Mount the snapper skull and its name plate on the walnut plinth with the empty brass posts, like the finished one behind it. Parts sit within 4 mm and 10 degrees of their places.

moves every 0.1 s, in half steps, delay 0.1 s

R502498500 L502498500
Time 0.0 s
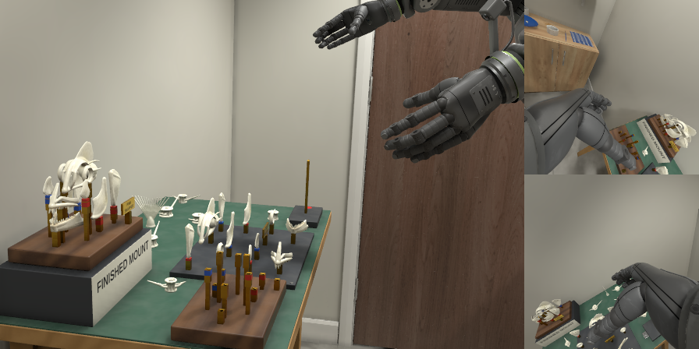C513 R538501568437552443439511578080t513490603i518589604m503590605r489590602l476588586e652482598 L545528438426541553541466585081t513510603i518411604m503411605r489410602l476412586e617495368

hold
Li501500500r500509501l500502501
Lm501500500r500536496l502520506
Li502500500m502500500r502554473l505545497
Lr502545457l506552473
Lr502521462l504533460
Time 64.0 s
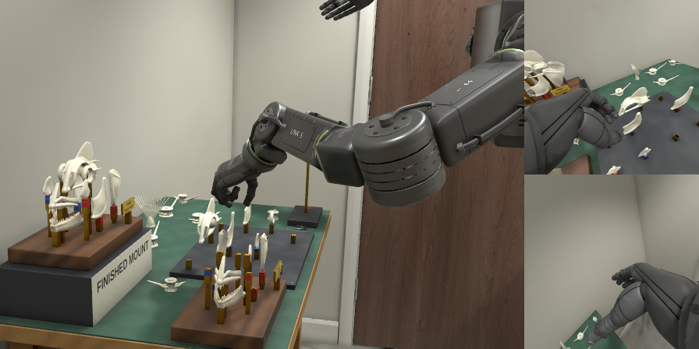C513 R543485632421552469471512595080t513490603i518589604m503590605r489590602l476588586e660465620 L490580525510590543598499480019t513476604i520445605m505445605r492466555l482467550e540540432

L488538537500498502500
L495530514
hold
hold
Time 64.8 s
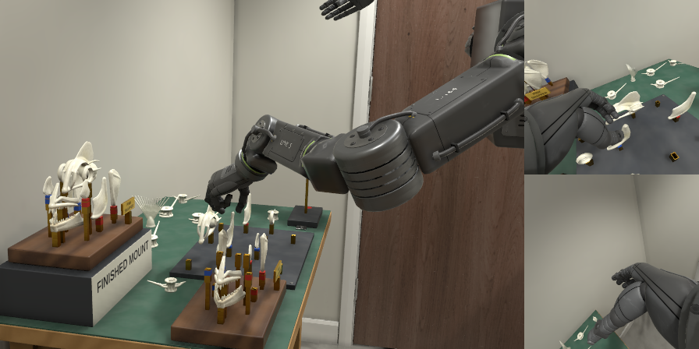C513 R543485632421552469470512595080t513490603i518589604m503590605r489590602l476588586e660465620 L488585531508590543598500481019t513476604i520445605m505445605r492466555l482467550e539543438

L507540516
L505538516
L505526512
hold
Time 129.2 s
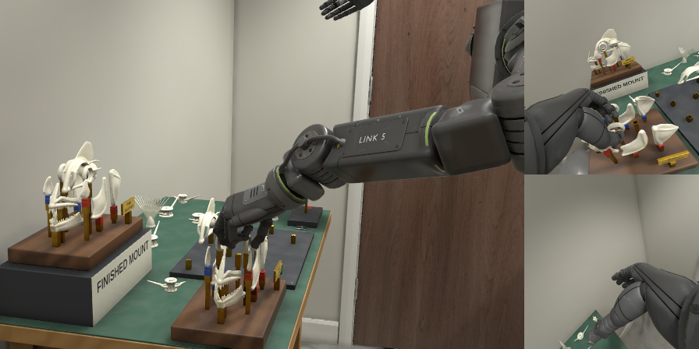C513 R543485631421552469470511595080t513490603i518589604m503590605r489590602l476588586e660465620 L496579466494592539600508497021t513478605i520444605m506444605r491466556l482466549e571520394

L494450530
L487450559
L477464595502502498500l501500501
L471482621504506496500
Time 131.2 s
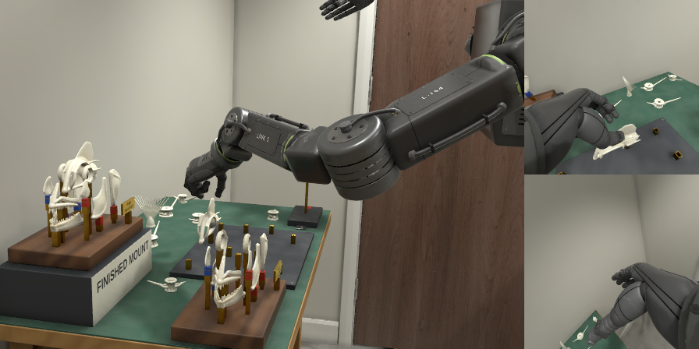C513 R543485632421552469470512595080t513490603i518589604m503590605r489590602l476588586e661465620 L477581543510587549598500481021t513478605i520444605m506444605r491466556l482467550e536543453

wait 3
L500498496
hold
hold
L502498496
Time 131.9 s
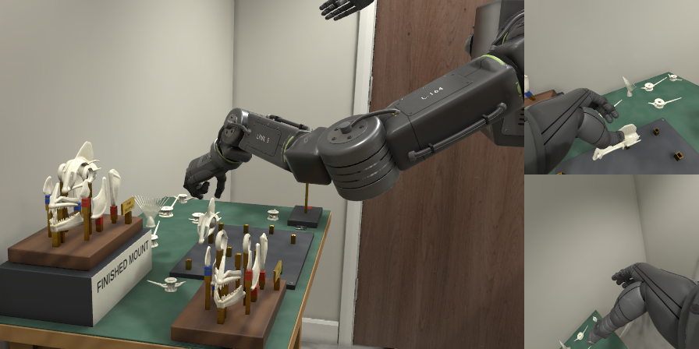C513 R543485632421552469470512595080t513490603i518589604m503590605r489590602l476588586e661465620 L477581543510587549598500481021t513478605i520444605m506444605r491466556l482467550e536543453

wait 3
L504512506t500499500
L505526514
L507536518
L507534518
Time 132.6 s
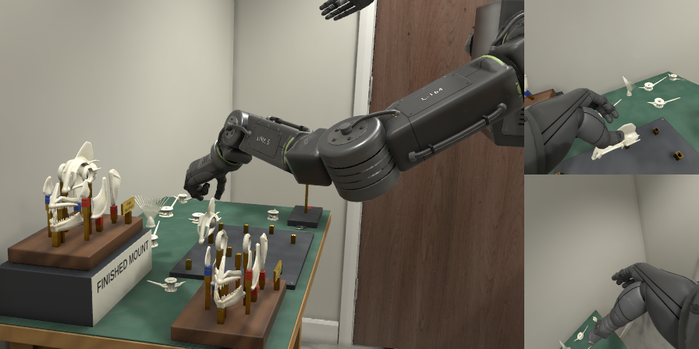C513 R543485632421552469470512595080t513490603i518589604m503590605r489590602l476588586e661465620 L477584544510587549598500481020t513477605i520444605m506444605r491466556l482467550e536545454

L505524512
hold
L502504500
hold
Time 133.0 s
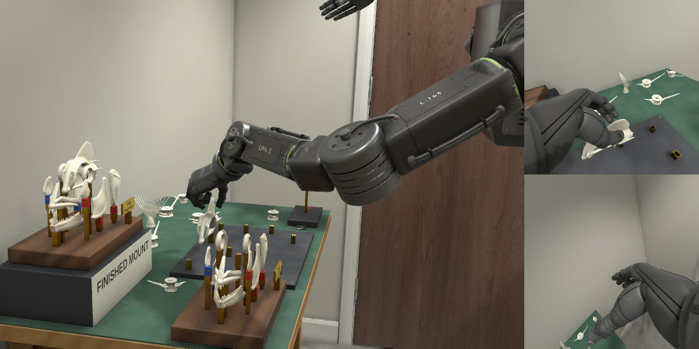C513 R543485632421552469470512595080t513490603i518589604m503590605r489590602l476588586e661465620 L478588547510587549598500481020t513477605i520444605m506444605r491466556l482467550e537546456

hold
Lt500497500i500503500m500503500
Lt500495500i500505500m500505500
Li500505500m500505500
Lt500495500i500505500m500505500
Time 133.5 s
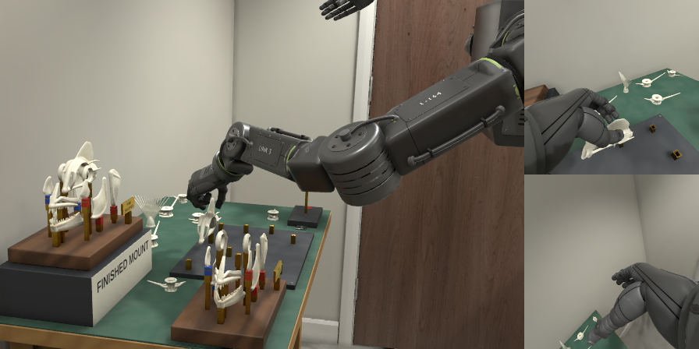C513 R543485632421552469470512595080t513490603i518589604m503590605r489590602l476588586e661465620 L478588547510587549598500481012t513473605i520448605m506448605r491466556l482467550e537546456

Lt500495500i500505500m500505500
Lt500495500i500505500m500505500
Lt500495500i500506500m500505500
Lt500495500i500506500m500505500
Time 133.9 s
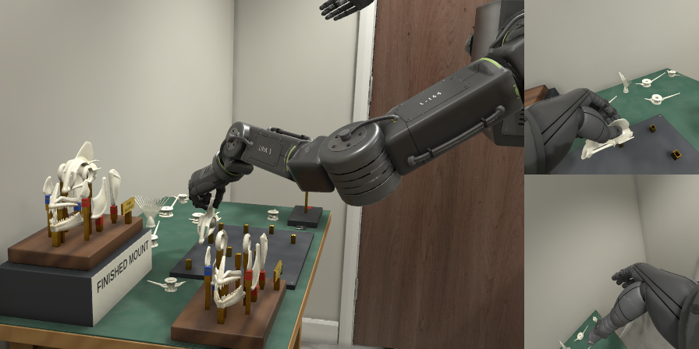C513 R543485632421552469470512595080t513490603i518589604m503590605r489590602l476588586e661465620 L478588547510587549598500481001t513468605i520454606m506454605r491466556l482467550e537546456

L502494498t500498499i499502499m500501499
L502478498t500494497i499502498m499502498r500500498l500500499
L502458494l500500498
L505432478t501491497i499503498m500504499r500500497
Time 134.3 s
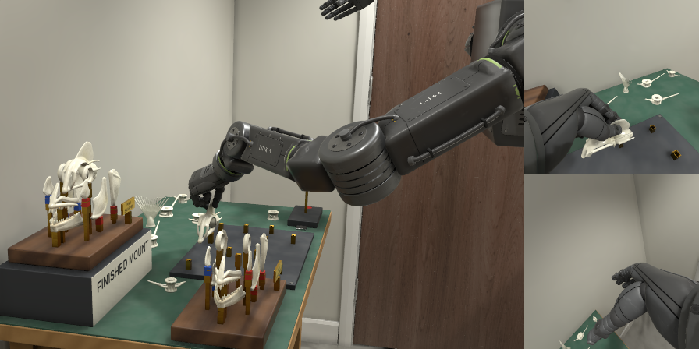C513 R543485632421552469470512595080t513490603i518589604m503590605r489590602l476588586e661465620 L478586547510587549598500481000t513467604i520456606m505455605r491466555l482467550e536545456

L511416455t501492498i499504499l500500498
L518416421m500504499r500500498l500500498e499468416
L526426393r500500498e510466392
L531440374498500502500e523466379
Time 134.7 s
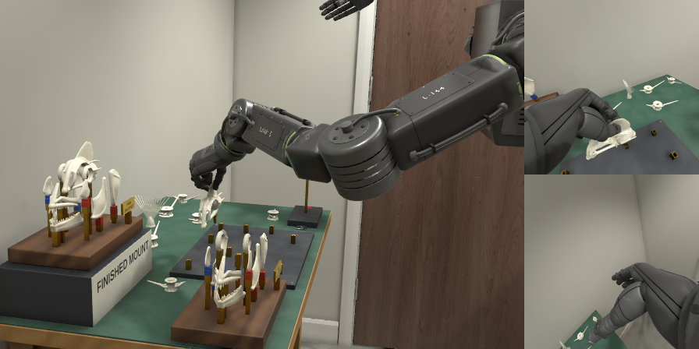C513 R543485632421552469470512595080t513490603i518589604m503590605r489590602l476588586e661465620 L479574539509587549598500481000t513466604i520455606m506455606r492467552l482467547e536541444

L534448364496500502500r500499498l500499498e535464376
L536456360e545462376
L536460358496502500500
L536462358496502498500
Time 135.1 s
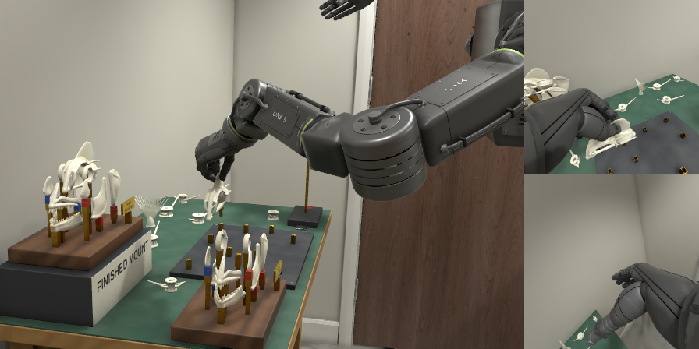C513 R543485631421552469470512595080t513490603i518589604m503590605r489590602l476588586e661465620 L484566517508588548598501482000t513467604i520456606m505455606r492466550l482466545e543535424

L536462358494502498500
L534466358
L534472360496500500500
L531490372
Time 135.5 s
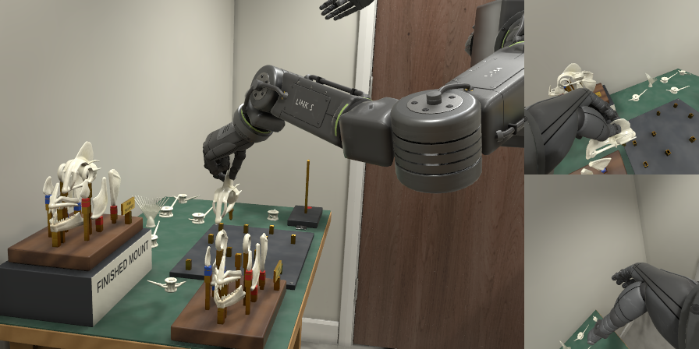C513 R543485631421552469470512595080t513490603i518589604m503590605r489590602l476588586e660465620 L490560491508589545598500481000t513467604i520456606m505455606r492466550l482466545e555526406

L528508389498500500500
L520528423
L510536457
L505530482
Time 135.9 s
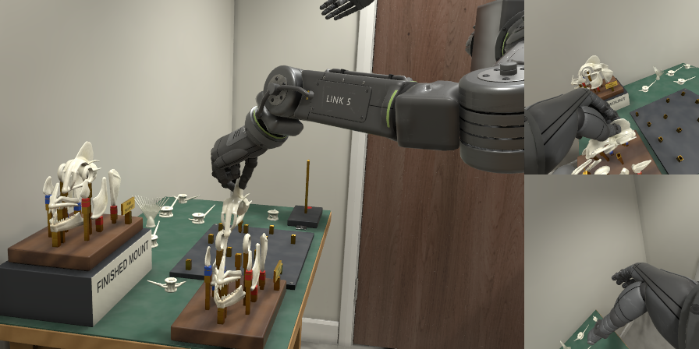C513 R543485631421552469470511595080t513490603i518589604m503590605r489590602l476588586e660465620 L494562477508589544598500481000t513467604i520456606m505455606r492466550l482466545e565521398

hold
hold
hold
hold
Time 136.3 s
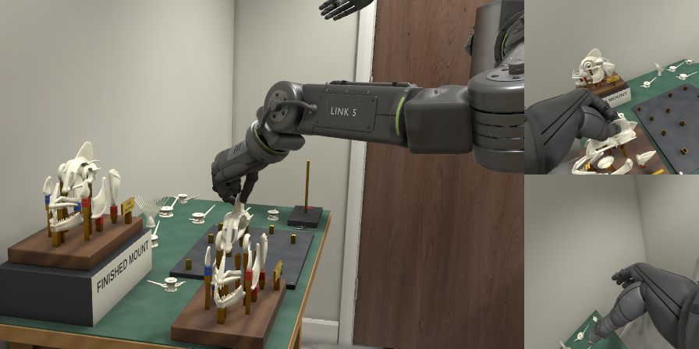C513 R543485631421552469470512595080t513490603i518589604m503590605r489590602l476588586e660465620 L494565476509589544598500481000t513467604i520456606m505455606r492466550l482466545e565521398

hold
hold
hold
L502498502
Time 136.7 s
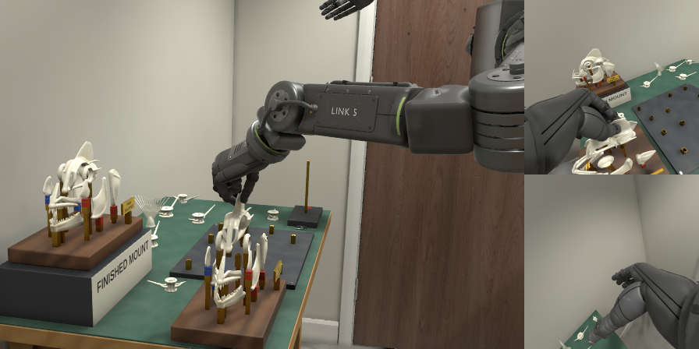C513 R543485631421552469470511595080t513490603i518589604m503590605r489590602l476588586e660465620 L494565476509589544598500481000t513467604i520456606m505455606r492466550l482466545e565521398

hold
hold
hold
L502500498498500502500
L504504500490496507500
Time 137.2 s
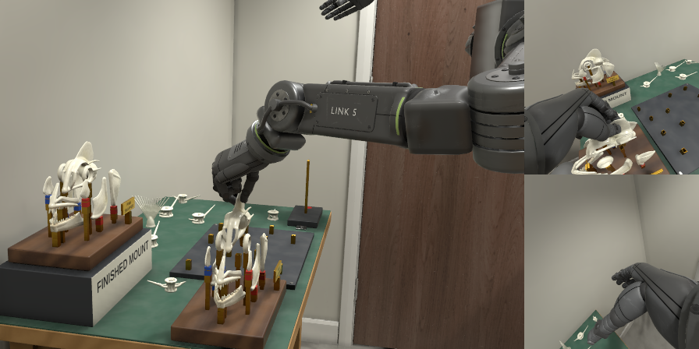C513 R543485631421552469470511595080t513490603i518589604m503590605r489590602l476588586e660465620 L494565476508589544598500481000t513467604i520456606m505455606r492466550l482466545e565521398

L506508500483494515500
L506510502483494515500
L506512500
L504514500
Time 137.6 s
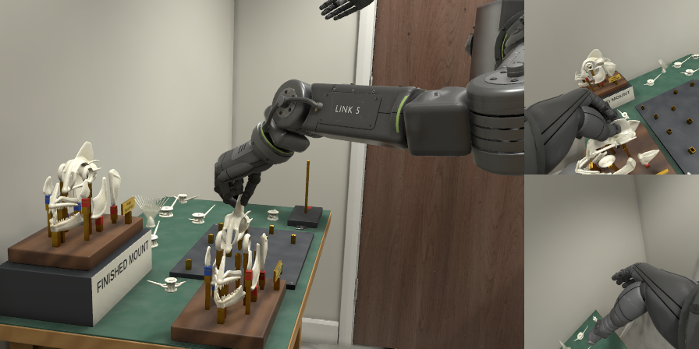C513 R543485631421552469470511595080t513490603i518589604m503590605r489590602l476588586e660465620 L494566476501593537599505484000t513466604i520456606m505455606r492466550l482466545e565522398

L502514500498498502500
L500514500
L502514500
L502514500500500500500
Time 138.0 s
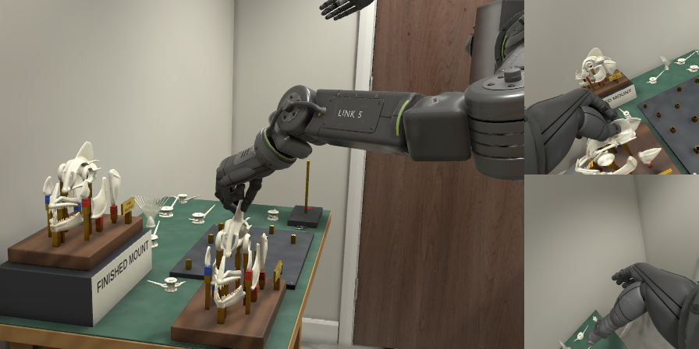C513 R543485631421552469470511595080t513490603i518589604m503590605r489590602l476588586e660465620 L494569476500593536599506484000t513466604i520456606m505455606r492466550l482466545e565523398

L504512500t502493498m499505498r500499499
L502508500
hold
hold
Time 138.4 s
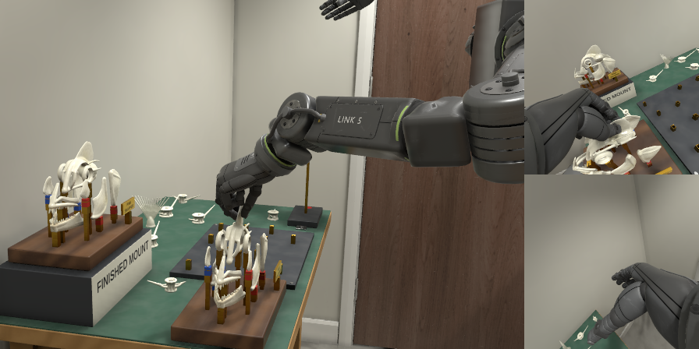C513 R543485631421552469470511595080t513490603i518589604m503590605r489590602l476588586e660465620 L494571476500593536599506484000t513467605i520456606m505456605r492465549l482466545e565524398

hold
Lt501495499i500503499m500502499
L502498498t500498500i500501500m500501500
Lt500501500i500499500m500499500
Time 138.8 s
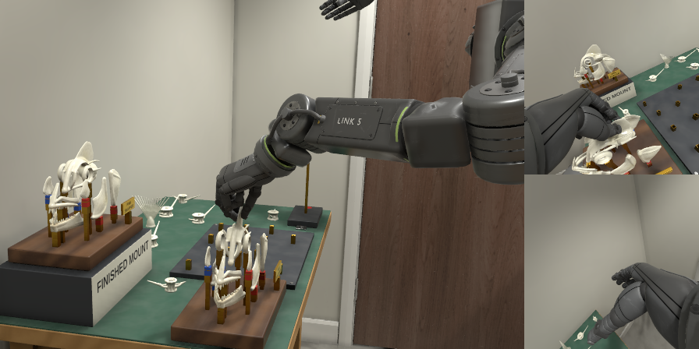C513 R543485631421552469470511595080t513490603i518589604m503590605r489590602l476588586e660465620 L494571476500593536599506484000t513468605i520455606m505456606r492465549l482466545e565524398

Li499499500m500499500
L502498500t500502500i500498500m500498500
Lt500502500i500497500m500497500
Lt500505500i500493500m500494500r500500501l500500501
Lt500508499i500490499m500491499l501501502
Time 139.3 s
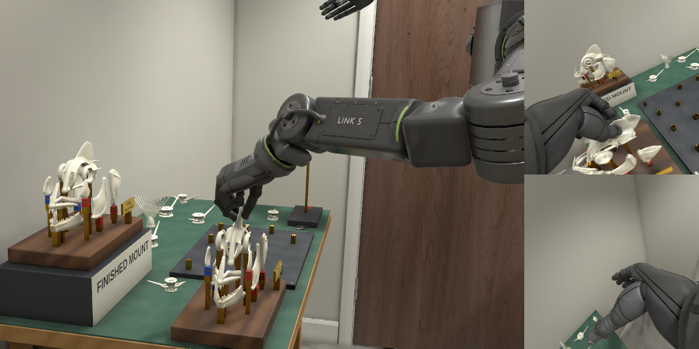C513 R543485631421552469470511595080t513490603i518589604m503590605r489590602l476588586e660465620 L494571476500593536599506484006t513471605i520452606m505452606r492465549l482466545e565524398

Li500492499r500500502l500501503
Li500496500l500501503
Li500499500r500500502l500501503
hold
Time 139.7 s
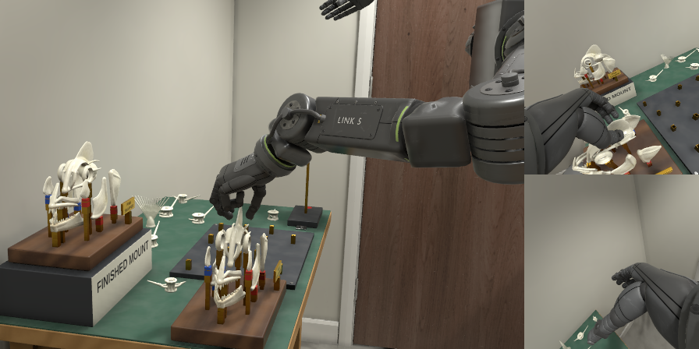C513 R543485631421552469470511595080t513490603i518589604m503590605r489590602l476588586e660465620 L494571476500593536599506484020t513477604i520444605m505445605r492465552l482467549e565524398

Lr500500502
L502496498
L502492498r500500502
L502478498
L502462494r500501501
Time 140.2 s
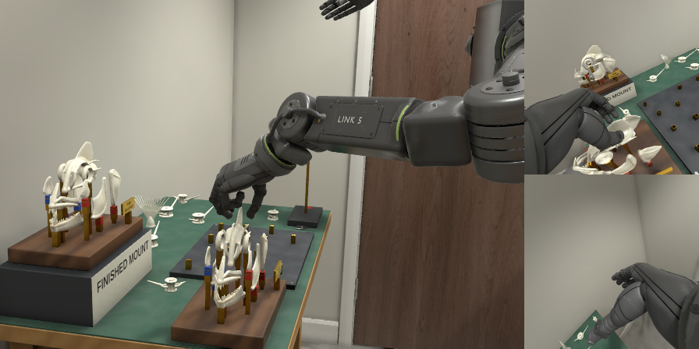C513 R543485631421552469470511595080t513490603i518589604m503590605r489590602l476588586e660465620 L494570476500593536599506484020t513477604i520444605m505445605r492465554l482467550e565523398

L505444476
L509434454r500501501
L510430428
L513430413
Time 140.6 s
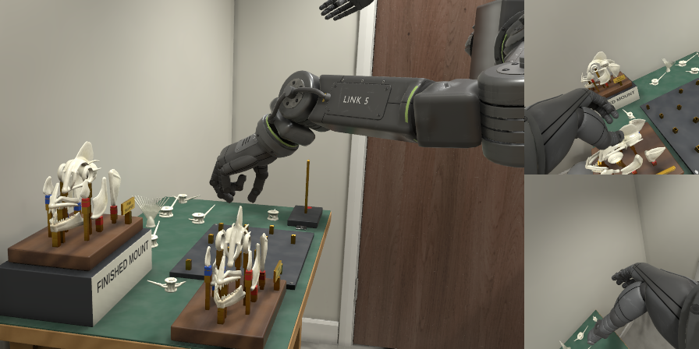C513 R543485631421552469470512595080t513490603i518589604m503590605r489590602l476588586e660465620 L495560470500593536599506484020t513477604i520444605m505445605r492466555l482467550e569517395

L513438411
L513446417
L510458434
L509468450
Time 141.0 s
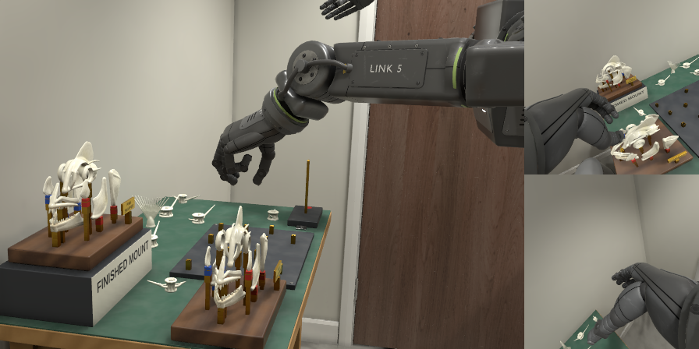C513 R543485631421552469470511595080t513490603i518589604m503590605r489590602l476588586e660465620 L497550455500593536599506484020t513477604i520444605m505445605r492466555l482467550e579507390

L506480470
hold
hold
hold
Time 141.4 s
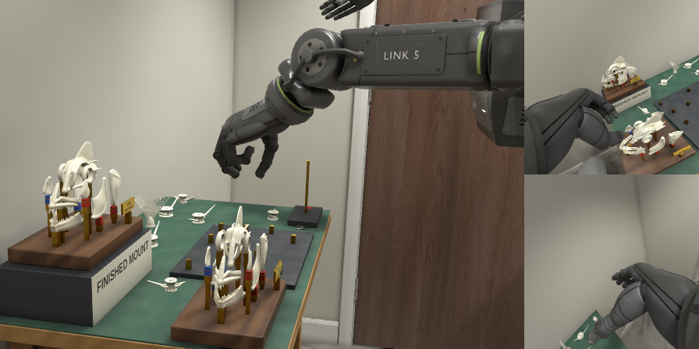C513 R543485631421552469470511595080t513490603i518589604m503590605r489590602l476588586e660465620 L497549453500593536599506484020t513477604i520444605m505445605r492466555l482467550e581505389

hold
hold
hold
hold
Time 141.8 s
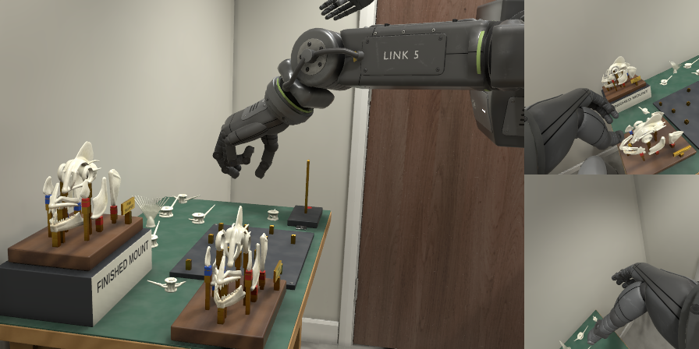C513 R543485631421552469470511595080t513490603i518589604m503590605r489590602l476588586e660465620 L497549453500593536599506484020t513477604i520444605m505445605r492466555l482467550e581505389

hold
hold
hold
hold
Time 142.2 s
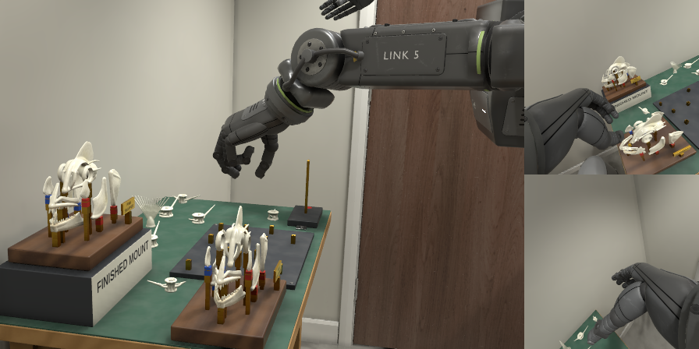C513 R543485631421552469470511595080t513490603i518589604m503590605r489590602l476588586e660465620 L497549453500593536599506484020t513477604i520444605m505445605r492466555l482467550e581505389

done
